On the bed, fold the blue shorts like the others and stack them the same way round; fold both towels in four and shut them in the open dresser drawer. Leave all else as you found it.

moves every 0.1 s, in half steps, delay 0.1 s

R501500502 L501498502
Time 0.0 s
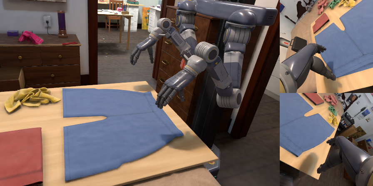C527 R513597536500600500409500458096t515488623i521606624m504606625r487607622l472604602e592597551 L541602438500600500591500542096t515512623i521394624m504394625r487393622l472396602e614607466

B502501504
B507505514
B514510527
R499500498 B520515540
B526519551
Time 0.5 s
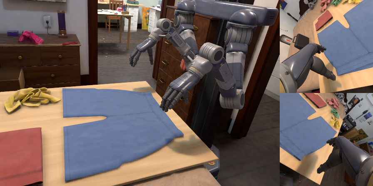C527 R512597523500600500413500451096t515488623i521606624m504606625r487607622l472604602e589597543 L547602427500600500587500549096t515512623i521394624m504394625r487393622l472396602e618607460

B530523560
B533526567
L503498503 B535528572
B535528573
B534527571
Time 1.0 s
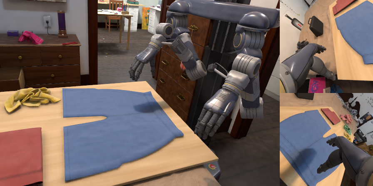C527 R516597475500600500428500430096t515488623i521606624m504606625r487607622l472604602e586597515 L575602392500600500572500570096t515512623i521394624m504394625r487393622l472396602e635607442

B533525567
B530523561
B526520553
B520516542
B514511530
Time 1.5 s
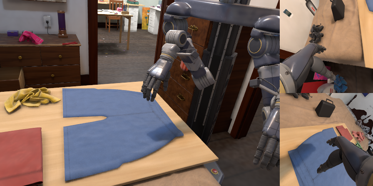C527 R530597437500600501445500416096t515488623i521606624m504606625r487607622l472604602e589597492 L606603369500600501555500584096t515512623i521394624m504394625r487393622l472396602e653607432

B508506517
hold
hold
hold
hold
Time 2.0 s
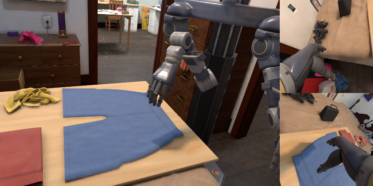C527 R533597434500600500448500415096t515488623i521606624m504606625r487607622l472604602e590597489 L610602367500600500552500585096t515512623i521394624m504394625r487393622l472396602e656607431

hold
hold
hold
hold
R492500497500498500500m500499500 L492498507500506500500
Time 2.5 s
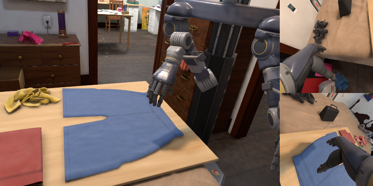C527 R533597433500600500448500415096t515488623i521606624m504606625r487607622l472604602e590597489 L610602367500600500552500585096t515512623i521394624m504394625r487393622l472396602e656607431

R485500486500496503500t500501500m500499500r500499500l500499500 L485498507500510500500t500499500r500501500l500501500
R481500482500496503500t500505502i500497501m500499500 L481498509500514500500t500495502i500503501m500502500
R479498481500496503500t500501501i500498501m500498500r500498500l500499501 L479500510500516500500t500499501i500502501r500502500l500501500
R477498480500494503500l500498502 L478500511500516500500l500502501
R476500478500494503500t500499500i500499500m500498500r500498500 L474498512500518500500t500501500m500501500r500502500l500502502
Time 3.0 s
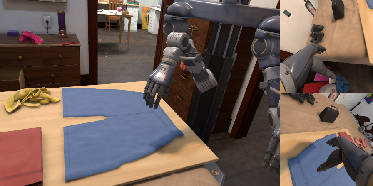C527 R528597428498600501451499413096t515491624i521604625m504605625r488605622l472603603e588596485 L606602369500600501562499579096t515509624i521396625m504395625r488395622l472397602e655606430

R475502477501492504500l500499500 L472498514500520500500m500501500
R473502475501492504500t500502501r500498500l500501500 L472500516500522500500t500498501i500501500m500502500r500502500l501502501
R469500474500492503500i500502499m500498500 L472500516498524501500r500501500l501500500
R468502472498492504500t500503501i500502499m500497500r500498500l500501500 L469498516498524501500t500498501i500501500m500502500r500502500
R469504471500492506500t500507501m500499500e482488476 L466500519500526500500t500494501i500497499l499500500
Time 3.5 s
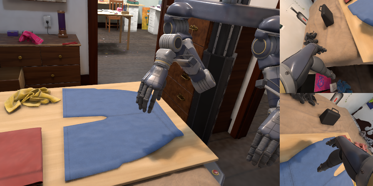C527 R520598420494600501459499409093t515492624i521597627m504602625r488602622l472602604e582593477 L597603372500600500578500563093t515508624i521403627m504398625r488398622l473398604e654606428

R468504469500490506500t500503500m500497500r500497500e483486475 L466500522500526500500t500498500i500496499m500503500r500502500
R467504471500490506500i500503499m500498500r500498500l500499501 L464500523500528500500t500495501i500496499m500502500l500501501
R464504470500490506500t500500499m500497500r500497500l500499501 L464500523500530500500t500487503i500503501m500504501r500503500l500502501
R464504468500490506500m500498500 L464500526500530500500t500499500i500501499m500502500r500502500l500501501
R464506468500490506500t500502500m500497500r500497500l500498501 L463502527500530500500m500503500r500503500l500502501
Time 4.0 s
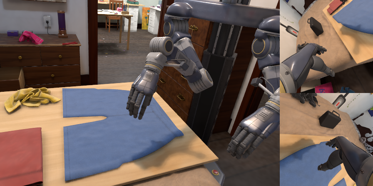C527 R511599411489599501467498406086t515496624i521596627m504599625r488599622l472598605e577591471 L589603377500600500591500541081t515498627i521402627m504401626r488401622l472402606e652604425

R465508469501490507500 L461502528500532500500i500500499
R464508470501488507500t500505501i500506498m500499500r500498500l500499500 L461502531500534500500t499500500m500502500r500503500l500502501
R464510470500488506500t500517501i500499500m500496500 L462504533500534500500t500485502i500508502m500505500
R463510469500488506500t500503500i500501498r500497500l500498501 L462504533500534500500t500498500i500504500m500503500r500503500l500502501
R464510470500488506500t500500499i500500499m500499500r500498500l499501500e471486482 L464504534500534500500e491490487
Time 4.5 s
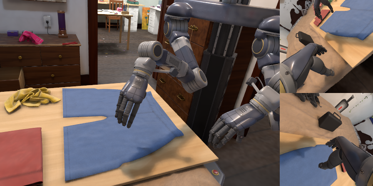C527 R500602401483599501479497402071t515508625i520594627m504594625r488595622l473593608e566588465 L577604386501600500600499507072t515495626i521408627m504407625r488405621l472404606e648602422

R465512472501488507500t500507500i500500499m500496500r500497500l499500500 L464506534500534500500t500506498m500501500r500503500l500502501
R465512472501488507500t500499500i501502499m500497500r500497500 L463506537500534503500t500501499i500500499
R464514473500488506500t500499500i501499499m500496500r500496500l500497501 L465506539500534503500t500498499i500503500m500503500r500503500l500503501
R463514476500488506500l500498501 L465506539500534500500t500498500i500499500m500501500
R466514476501488507500t500500499i500496500m500497500r500497500l500497501 L465506539500534500500t500491501i500505501m500503500r500503500l500502501
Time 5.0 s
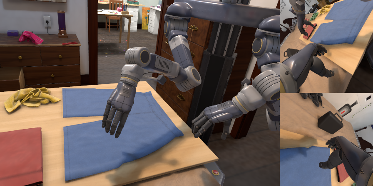C527 R490606393477597500490498400072t515505625i521594625m504589625r488590622l472592608e558585461 L567606396500600500597500474075t515498624i521408626m504409625r488409621l472408608e643600418

R468514478501488507500i500495500 L467508539500534500500t500497500i500503500
R467516481500490506500t500503500i500495500m500497500r500497500l500497501 L470510542500534500500t500492500i500504500r500503500l500502501
R469516482500490506500i500496500 L470510542500534500500t500501499i500499499m500502500
R470514484501488507500t500503500i500495500m500497500r500496500l500497500 L472508540500534500500t500497500i500501500m500502500r500502500l501503501
R471514482500488506500i500499500m500499500 L473508539500532500500t501487499i500508500m500506499
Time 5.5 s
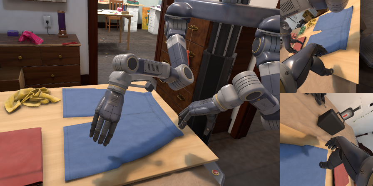C527 R481610387472596499500499400064t515508624i521588625m504586625r488587622l472588610e550584459 L559609405500600500585500447066t515492625i521411625m504412625r488412621l472410609e638598416

R473516484500488506500t500512500i500495500m500497500r500497500l500498499 L474510541500530500500t500499500i500501500m500501500r500502500l500503500
R473518487500490506500t500502500i500499500m500499500l500499500 L476512539500530500500t500493500i500504500m500503500
R474516488500490506500t500510500i500493500m500496500r500498500l500499500e475488495 L477510538500530500500t499505500i501500500r500503500l500502500
R475514490500492506500t500497500i500498500m500498500 L480510538500528500500i500501500
R477516491500494503500 L480510538501528502500t500503500i500501500m500502500r500503500l500501500
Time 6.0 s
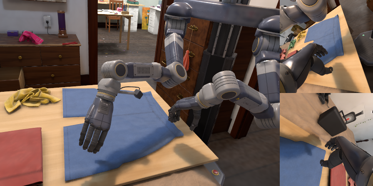C527 R474615382467594496511500401050t515517624i521582625m504582625r488583622l472585609e542581458 L552612416501600500566499424055t515487625i521416626m504416625r488415621l472414609e631596415

R478520493 L482512537501526502500t500501500l500501500
R481522493498500501500 L485512534500524500500i500500499m499500500l500501500
R483524493 L486512533498520501500t500495500i500502500m500501500e483492496
R485526495 L486514530498514501500t501500500i500501500m500501500
R486524493 L488524529500508500500t500501500
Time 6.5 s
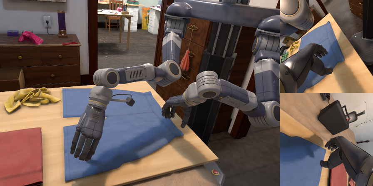C527 R467622379466594496512500401055t515512624i521582625m504582625r488582622l472584609e535580458 L547616426500600500546500411053t515487625i521418625m504418625r488417621l473415609e624595415

R488524495 L488536529t500502500
R489522496 L488542529
R490520498 L491542526
R492518499 L493538522
R494514500 L493532519
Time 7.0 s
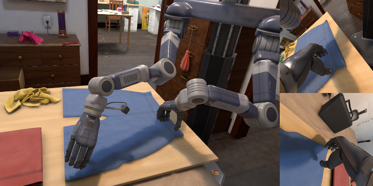C527 R464629378466594496512500401055t515512624i521582625m504582625r488582622l472584609e530579459 L544627432500600500545500411055t515488625i521418625m504418625r488417621l473415609e623599419

R497508500 L498518513
L500506506
hold
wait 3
R503496503 L501496502
hold
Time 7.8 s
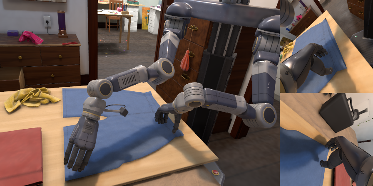C527 R463630377466594495512500401055t515512624i521582625m504582625r488582622l472584609e529579459 L543630434500600500545500411055t515488625i521418625m504418625r488417621l473415609e623600421

hold
hold
R501500504 L501500502
R501504504 L501508502
R501510502 L501516502
R503514500 L498520501
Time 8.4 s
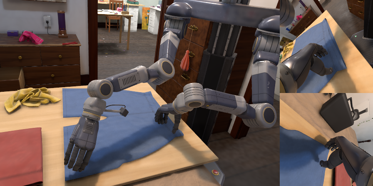C527 R463631378466594495512500401055t515512624i521582625m504582625r488582622l472584609e529579460 L543631434500600500545500411055t515488625i521418625m504418625r488417621l473415609e624601421

R504512502 L497522503
R505510503 L497522503
R504506502 L498518501
R504502502
R501502502
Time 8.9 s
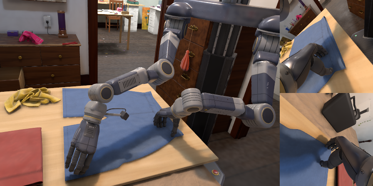C527 R464633378466594495512499401055t515512624i521582625m504582625r488582622l472584609e529580460 L542635434500600500545500411055t515489625i521419625m504419625r488417621l473415609e624601422

R498504501 L500506500
R498504501 L502504499i500499500
R498504501 Lt499499500m500499501
R498504501
hold
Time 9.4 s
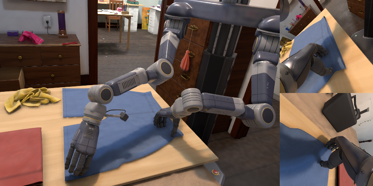C527 R464635378466594495512499401055t515512624i521582625m504582625r488582622l472584609e528580460 L542635434500600500545500411055t515489625i521418625m504418625r488417621l473415609e624601422

hold
R498504501 Lm499499500
hold
R498504504 Lt499499499
hold
Ri499501500 Lt499499500
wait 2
Ri500500501r500497500l500496500 Lr500503500l500503500
R498504504500500500500t500507500i500496500m500498500r500494500l500494500 L500504503t500492500i500504500m500502500r500506500l500506500
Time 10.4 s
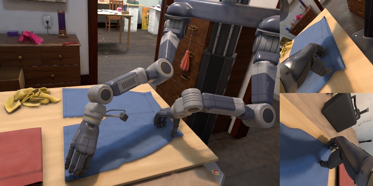C527 R464635377466594495512499401055t515512624i521581625m504582625r488582622l472584609e528580460 L542635434500600500545500411055t515488624i521418625m504418625r488417621l473415609e624601422

R498504507497498500500t501515498i500492499m500496499 L498504504t501484498i500508499m500504499
R497506508494498500500t502526495i500486498m500492499r500496500l500497500 Lt502472495i500515499m500507499
R499504508t503530492i500483497m500490498r500496500l500496500 L500504503t503466490i500519497m500510498r500504500l500503500
R502504506t502521495m500491499r500494500l500494500 L500504503t502477493m500510499r500506500l500506500
R501504504t500507498i500493499r500493500l500493500 L501504502t501492498r500507500l500507500
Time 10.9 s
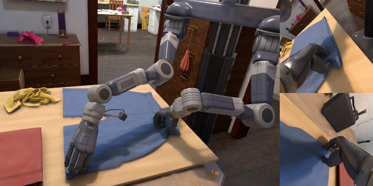C527 R463635378467594492513496401015t517539619i521567623m504572624r488574622l472576609e529582461 L542635435500600500545500411013t516458618i521432624m504427623r488425622l472423609e623601422

R501504504t499496502i500499501m500499501r499497500l500497500 L503502503t500505503i500503500m500502501r500503500l500503500
R501504507t499487504i500503501m500502501r499501500l500501500 L503502503t499516506i500497502m500498502r500499500l500499500
R501506507500500500500t498481505i500507502m500504502r500504500l500504500 L500504503t499522506i500493502m500496502l500497500
R500506506t499486503i500505501m500501501r500501500l500501500 L501504504i500494502m500498501r499500500l500499500
R501508507t499489502i501505501 L500504506t499513502i500493502l500501500
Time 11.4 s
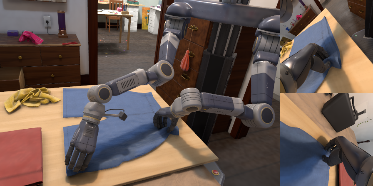C527 R463635379466594491513495401026t515529623i521568625m504572625r487572622l472574609e529582461 L541635435500600500545500411024t515471623i521434624m504430625r488428622l472425610e623601422

R499508508t500495501i501501501m500497500r500497500l500497500 L498506504t500507501i500496501m500501501r500503500l500503500
Rt501502500i500499500m500499499r500494500l500494500 L498506504t500505501i500496501r500502500
R501510507t502511498i500495499m500498499 Lt500500501i500499501m500503501r500503500l500503500
R499510508t503521494i500489497m500496498 L500508503t501490498i500503499m500502499r500505500l500506500
Rt504529489i500483496m500493498 L498506504t502477494i500510498m500505498r500506500l500506500
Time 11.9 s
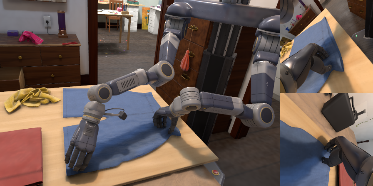C527 R463635380466594491513495401023t515532623i521570625m504569624r487566622l472568609e530583462 L541635436500600500545500411030t515477625i521433625m504431626r487431622l472429610e623601422

R501508507t503525489i500483495m500492498r500499500l501499500 L500506506t504465487i500516495m501508497
R501508510i499485496m500494499r500498500l501498500 L500506506t503471488i500515495m501508498l500502500
Rt502512495i499486496m500494499r500496500l500496500 Li499512496m500507498r500503500l500503500
R501508510t502513494i499485495m500493498r500496500l500496500 L501504504t503483492i499513496m500506499r500504500l500504500
Ri500484495r500496500l500497500
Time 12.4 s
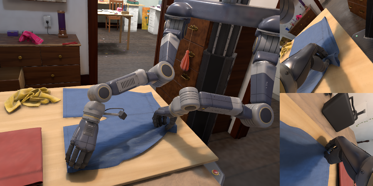C527 R463635380467594491513495401000t516549618i520563624m504563624r487563622l472565609e530584462 L541635437500600500545500411001t516456619i521440623m504439623r487438622l472436610e622602423

R499510508t502514493i500483495m500493498r500497500l500497500 L500504506t503481491i500515495m500506498r500503500l500503500
R499510508t502515493 Lm500506498r500503500l500503500
R501512510i499482494m500493498r500498500 L498506507t503480490i499515494m500507498r500503500
R499512511t503517491i499481493m500492497r500498500l500498500 Lt503478489i499516494r500503500l501502500
R499512511t503517491i500480493m501491497r500498500 L498504507i499517494m500507498
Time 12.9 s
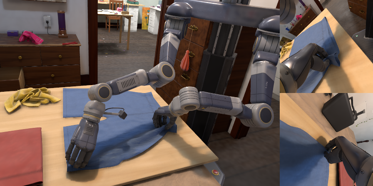C527 R463635381466594490513495401000t516549619i520564625m504562624r487559622l472561609e531584462 L540635438500600500545500411001t516457620i521441624m504441624r487442622l472441610e622602423

R496510511 Lt503477489r500502499l500501500
R499512511t503518491r500499500 L498506507m501507497r500502499l500501500
R501512510t502518490i499479492r500498500l500499500 Lt503475488i499518493m501508497r500503500l500502500
Rm500491497 L500504506
Rm500490496 Li499519492
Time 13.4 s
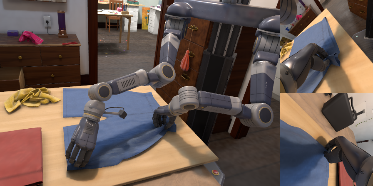C527 R462635382466594490513494401000t517549619i522564625m505562625r487557622l472559609e531584462 L540635438500600500545500411000t516457621i520441625m504442625r487444622l472443610e622602423

Rt502519489 Lt504474487m500509496r501503499l500502500
R501510507l500499500 Li500520492
hold
R501510507
Li501521491
Ri498478492 Lt504473486m501509496r500503499
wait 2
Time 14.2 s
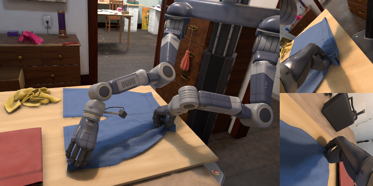C527 R463635382467594490513495401000t516549619i520563626m505561625r487557622l472558609e531584462 L540635439500600500545500411000t514457621i516441625m504442625r487446622l472445610e622602423

Rm500490496 Lm501509496l500501500
R498506507r500499500 L498502501
R498496507 L498498501
R498482507t503520489 L500490503
R497468505i500478492 L500482503
R500460506t502515493i500481494m500492497l500499500 L501476504
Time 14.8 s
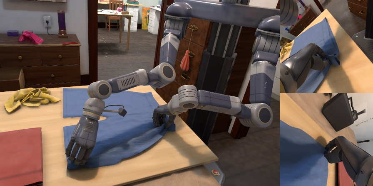C527 R462633383467594491513496401000t516549619i520563626m504561625r487556622l472558609e532584462 L540634439500600500545500411000t514456621i516441625m504442625r487446622l472446610e622601423

R501458504t501508497i500485495m500494498 L501474504
R503460503t500504499i500488496m500495498r500499500 L501478504
R500468503r500498500 L501482504
R500480503i500488496 L501488502
R500490503 L501494502
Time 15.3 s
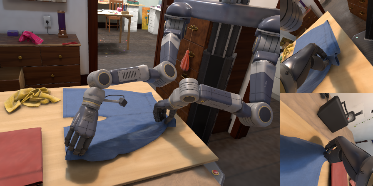C527 R462623383467594491513496401000t516547620i521562626m504561625r487555622l472557609e532582461 L540628439500600500545500411000t514456621i516441625m504442625r487446622l472446610e620600421

hold
Rm500495498
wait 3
Re485512510
Re474522522
Re471522525
